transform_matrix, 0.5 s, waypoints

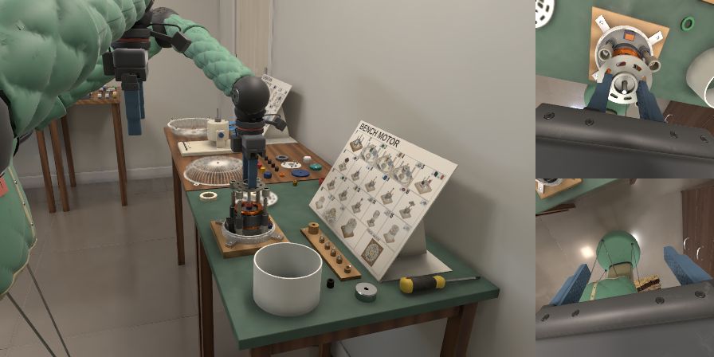R 453 -184 368, 0 0 -100, 0 -100 0, 110. L 694 23 165, 0 0 -100, 8 -100 0, 37. Camera 511 -947 540, 21 91 -35, 98 -22 3
right matrix: 1.000 0.000 -0.002 0.453 0.000 -1.000 0.000 -0.184 -0.002 0.000 -1.000 0.368; gripper: 0.110
left matrix: 0.997 0.081 -0.001 0.694 0.081 -0.997 -0.003 0.023 -0.001 0.003 -1.000 0.165; gripper: 0.037

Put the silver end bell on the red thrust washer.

right matrix: 1.000 0.000 -0.002 0.453 0.000 -1.000 -0.004 -0.183 -0.002 0.004 -1.000 0.369
left matrix: 0.997 0.080 -0.001 0.694 0.080 -0.997 -0.003 0.022 -0.001 0.003 -1.000 0.117; gripper: 0.027
